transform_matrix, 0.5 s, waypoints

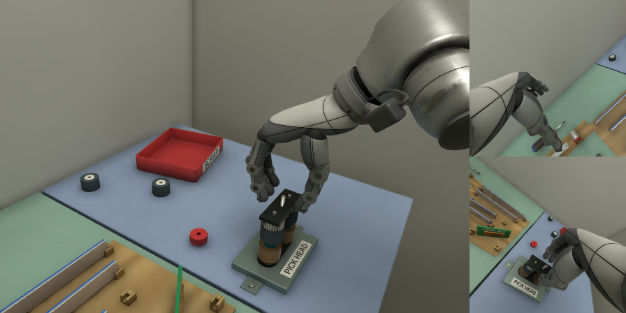R 508 -264 954, 0 0 -100, 98 19 0, 35, tips 14 25 134, 24 76 136, 7 76 136, -11 77 131. L 648 183 1101, 0 0 -100, -100 0 0, 104, tips 9 10 133, 25 -112 135, 6 -113 135, -11 -113 131. Base. Camera 302 77 1220, 57 -67 -48, -74 -67 5
right matrix: -0.189 0.982 0.001 0.508 0.982 0.189 0.004 -0.264 0.003 0.002 -1.000 0.954; gripper: 0.035; thumb: 0.014 0.025 0.134; index: 0.024 0.076 0.136; middle: 0.007 0.076 0.136; ring: -0.011 0.077 0.131
left matrix: 0.001 -1.000 -0.002 0.648 -1.000 -0.001 0.001 0.183 -0.001 0.002 -1.000 1.101; gripper: 0.104; thumb: 0.009 0.010 0.133; index: 0.025 -0.112 0.135; middle: 0.006 -0.113 0.135; ring: -0.011 -0.113 0.131
base: 0.000 0.000 0.000

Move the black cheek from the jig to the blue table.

right matrix: -0.189 0.982 -0.002 0.508 0.982 0.189 0.002 -0.263 0.002 -0.001 -1.000 0.943; gripper: 0.033; thumb: 0.015 0.027 0.134; index: 0.024 0.073 0.136; middle: 0.007 0.074 0.136; ring: -0.011 0.076 0.131
left matrix: 0.001 -1.000 -0.003 0.649 -1.000 -0.001 0.001 0.183 -0.001 0.003 -1.000 1.101
